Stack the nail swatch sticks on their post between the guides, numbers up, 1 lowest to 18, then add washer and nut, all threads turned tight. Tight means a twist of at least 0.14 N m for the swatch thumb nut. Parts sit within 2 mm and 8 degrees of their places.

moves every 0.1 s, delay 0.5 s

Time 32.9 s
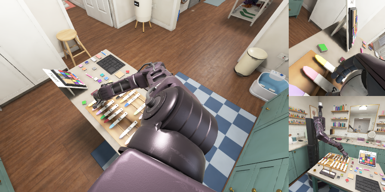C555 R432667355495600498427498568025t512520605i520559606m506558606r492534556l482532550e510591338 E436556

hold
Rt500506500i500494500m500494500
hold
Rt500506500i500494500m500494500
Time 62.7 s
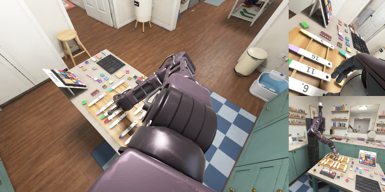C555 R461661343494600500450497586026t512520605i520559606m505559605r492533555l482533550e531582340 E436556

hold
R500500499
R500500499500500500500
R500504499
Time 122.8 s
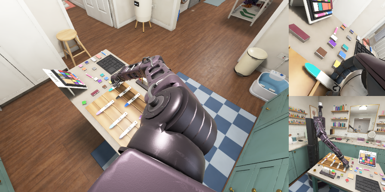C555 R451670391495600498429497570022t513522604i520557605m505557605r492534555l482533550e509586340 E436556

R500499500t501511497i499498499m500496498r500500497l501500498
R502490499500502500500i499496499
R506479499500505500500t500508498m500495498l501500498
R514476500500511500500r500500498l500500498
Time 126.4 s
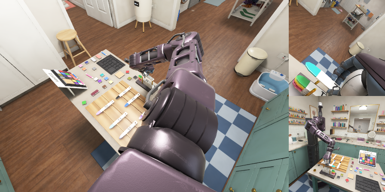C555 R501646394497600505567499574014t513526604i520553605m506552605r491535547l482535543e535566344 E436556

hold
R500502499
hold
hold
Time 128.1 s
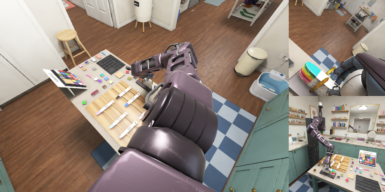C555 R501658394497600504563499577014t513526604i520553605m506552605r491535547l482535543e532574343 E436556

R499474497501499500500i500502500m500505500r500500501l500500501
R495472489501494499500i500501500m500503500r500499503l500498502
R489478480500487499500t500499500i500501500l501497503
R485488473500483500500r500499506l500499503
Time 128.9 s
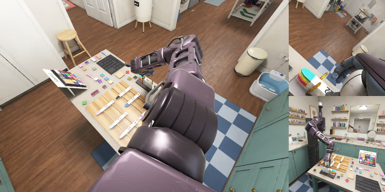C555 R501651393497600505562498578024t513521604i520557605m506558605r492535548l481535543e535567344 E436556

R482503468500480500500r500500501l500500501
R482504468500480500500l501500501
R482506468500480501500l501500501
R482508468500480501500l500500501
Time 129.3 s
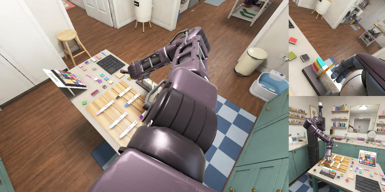C555 R494646381496600504538497592025t513521604i520558605m506559605r492534554l482533547e538562344 E436556

R481511468500480500500l500500501
R481512469500480500500l500500501
R481514468500480500500
R482516468500480500500
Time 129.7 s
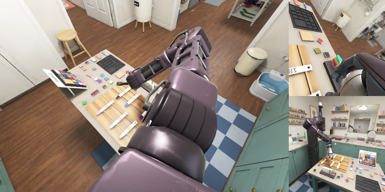C555 R487647370495600503513498599025t513521604i520558605m506559605r492534555l481533548e538563344 E436556

R482518468500480500500l500500501e492515498
R482519468500480500500
R481518469500480500500
R482519469500480500500
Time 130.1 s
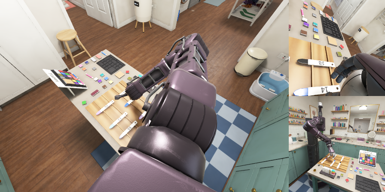C555 R478651355494600501481498598025t513521604i520558605m506559605r492534555l482533549e538568343 E436556

R482519469500480501500
R485516473500483500500
R488512479500487500500
R493507488500493500500
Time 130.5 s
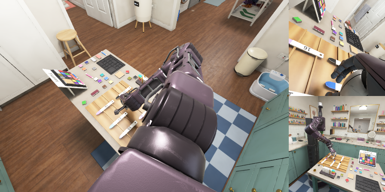C555 R471657344495600500457497590025t513521604i520558605m506559605r492534555l482533550e535575342 E436556

hold
hold
hold
R501507499
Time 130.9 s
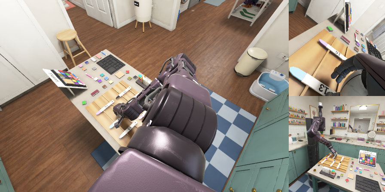C555 R464664331495600499433497574025t513521604i520558605m506559605r492534555l482533550e531584339 E436556

R501512499
R501510499500499500500
hold
R500501500500500500500
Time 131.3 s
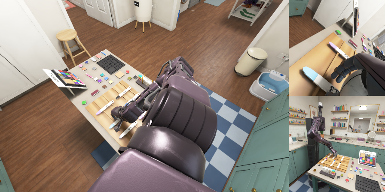C555 R462667327495600498427497568025t513521604i520558605m506559605r492534555l482533550e530586338 E436556

R500501499
hold
Rt500505500i500495500m500495500
hold
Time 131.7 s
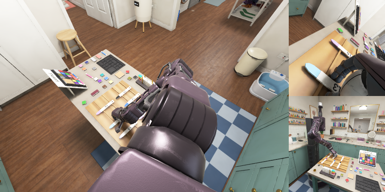C555 R462670327495600498426498567025t513521604i520558605m506559605r492534555l482533550e530587337 E436556

Ri500495500m500494500
Rt500504500i500495500m500494500
Rt500499500i500495500m500494500
Rt500501499i500499499m499499499
Rt500507498i499499499m499498498r500500499l501500499
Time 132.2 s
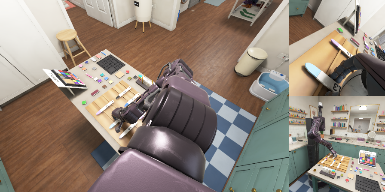C555 R462670327495600498426498568021t513522604i520556605m506556606r492534555l482533550e530587337 E436556

Rt501513497i499498499m499498498r500500497l501500498
R501495501500501500500t501511497
R503483504500503500500t501509498i499496499m500496499l500500498
R507477511500508500500i499495498m500495498r500500498l500500498
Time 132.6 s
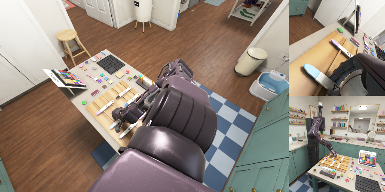C555 R462670327495600498426498568016t513523605i520551606m506551606r492534555l482533550e530587337 E436556

R512478520500514500500t500507498r500500498
R516480527500518500500r500500498l501500498
R518481529500520500500
R518482528500520500500t500509498r500500498l500500498
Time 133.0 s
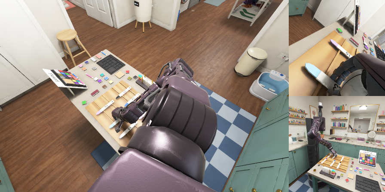C555 R462668328495600498427498568014t513526604i520553605m505553605r492534553l482533548e530587337 E436556

R518483529500520500500
R518484529500520500500
R518484529500521500500i500497500r500501498l500501499
R517486529500520500500
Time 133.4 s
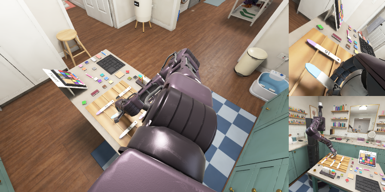C555 R467659337495600499443498582014t513525604i519552605m505552605r492533551l482533546e534579340 E436556

R517489529500520500500
R518491529501520500500
R518493529501520500500
R518495529500520500500i499496499r500501499l500501499
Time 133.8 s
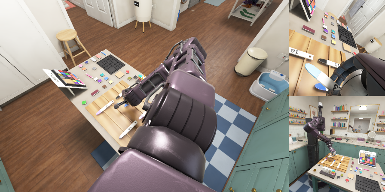C555 R474652348494600500465498594014t512525604i519552605m505552605r492533549l482533544e537570343 E436556

R517496529500520500500
R517498528500520500500
R517499528500520500500
R518500529500520500500
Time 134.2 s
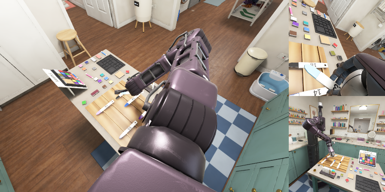C555 R482647362494600502497498600014t512525604i520552606m505552605r492534548l482534544e539564344 E436556

R518500529500520500500
R517500529500520500500
R517500529500520500500
R516501526501518499500
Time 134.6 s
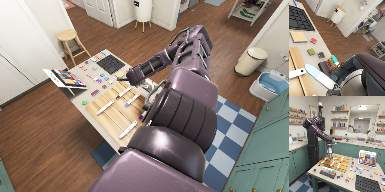C555 R489645374494600503526499597014t512525604i519552606m505552605r492535547l482535543e539561344 E436556

R513503520501515499500
R509504512500510500500
R504502505
hold
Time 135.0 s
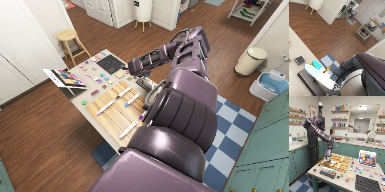C555 R497645387495600504552499585014t512525604i519552606m505552605r492535547l482535543e538562344 E436556

hold
Ri500496498m500497499r499501500
R500501499
R500506499502499500500
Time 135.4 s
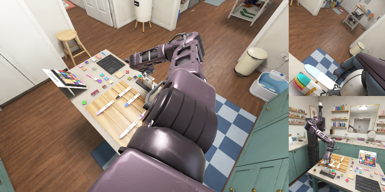C555 R501646394496600504567499574014t512525604i519552606m505552605r492535547l482535543e535566344 E436556

R499510499502498501500e498500501
R499512499
R500511500
R501511499
R500509499
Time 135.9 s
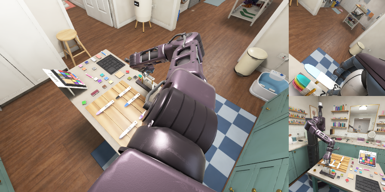C555 R501646394496600505567499574014t512525604i520552605m505552605r491536547l482535543e535566344 E436556

hold
R500502499
R500501499501500500500
hold
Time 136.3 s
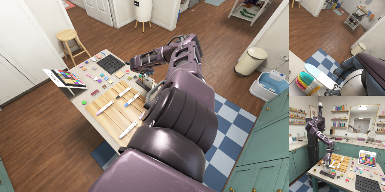C555 R501649395495600506566499575014t512526604i520552605m505552605r491536547l482535543e534568344 E436556

hold
R500500498
hold
hold
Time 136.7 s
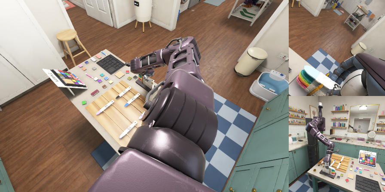C555 R501652395495600506566499575014t512526604i520552605m505552605r491536547l482535543e533570344 E436556

hold
hold
R501505499
R501510499
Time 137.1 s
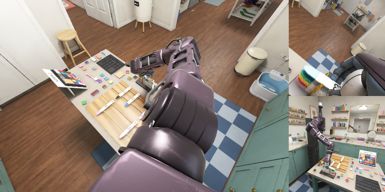C555 R501652394495600507566498575014t512526604i520553605m505553605r491536547l482535543e533570344 E436556

R500512499
R500511499
R500507499
R500503499
hold
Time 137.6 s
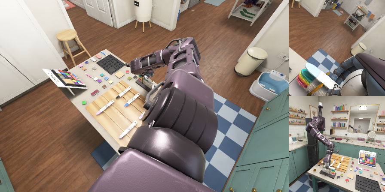C555 R501654394495600507566498575014t512526604i520553605m505553605r491536547l482535543e533570344 E436556

hold
Rt501504499i500498500m500498500
R500500500t500500499i500499500m500499500
R500499500t500498500i500502500m500502500
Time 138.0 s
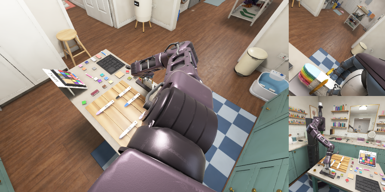C555 R501657394495600507566498575014t512526604i520553605m505553605r491536547l482535543e532573343 E436556

R500497499t500496500i500504500m500504500
R500487499t500496500i500505500m500505500
R500477498500499500500i500503500m500504500r500499501l500499501
R498474495500494500500r500498503l500500502
R495478490500489500500i500501500r500499505l500499503
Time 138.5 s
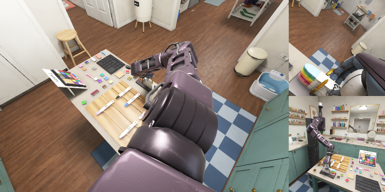C555 R501657395495600507566498575016t512525604i520553605m505553606r491536547l482535543e532573343 E436556

R493487487500484500500l501498505
R492496486500482500500r500500502
R491501485500481499500r500500502l500500502
R490502485500481500500l500500501
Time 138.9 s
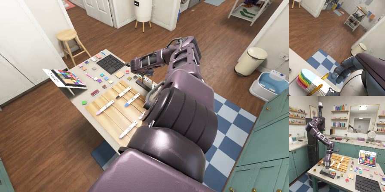C555 R501651394495600507565498576024t512521604i520558605m505558606r491535547l481535543e534570344 E436556

R491502485500481500500r500500502l500500501
R491502485500481500500l501499502
R491502485500481500500r500500502
R491504485500481500500
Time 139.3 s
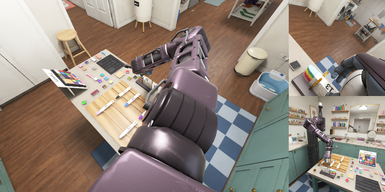C555 R498646389494600506546498589025t512520604i520558605m505558606r491534552l482533548e538562344 E436556

R491506485500481499500
R491508485500481499500
R491509486500481500500
R491511486500481500500
